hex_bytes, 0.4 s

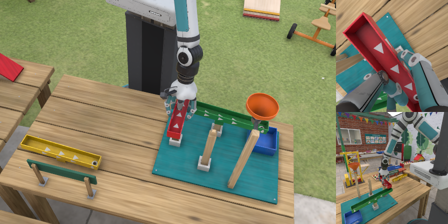R 105 963 771, -5 97 -22, 23 23 95, 69, tips 0 28 100, 30 -11 152, 31 38 153, -31 39 152, -31 -11 152. Base. Camera 1193, 5 78 62, 100 -6 0

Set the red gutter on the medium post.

7FB8058088008008008648008008008BD7C38278C18C380B7428C78097407BF827800800800
